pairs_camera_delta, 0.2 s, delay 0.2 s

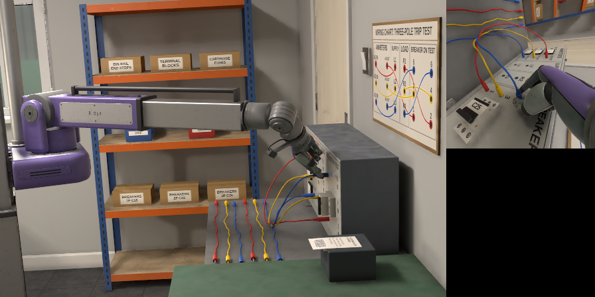R 274 74 1725, 67 74 5, -7 -1 100, 0, tips 16 39 121, 16 63 122, 7 33 70, -8 29 65, -17 31 57. Base. Camera 1391, -5 -98 -18

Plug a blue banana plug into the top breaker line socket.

position x=+1 y=-1 z=+0 rotation rx=+0.0 ry=+0.0 rz=-0.1 grip=+8 thumb thumb_x=-1 thumb_y=-12 thumb_z=+0 index index_x=-1 index_y=+7 index_z=+0 middle middle_x=+0 middle_y=+2 middle_z=+5 ring ring_x=-1 ring_y=+1 ring_z=+6 little little_x=+0 little_y=+0 little_z=+4 | base forward=+0 left=+0 turn_left=+0.0
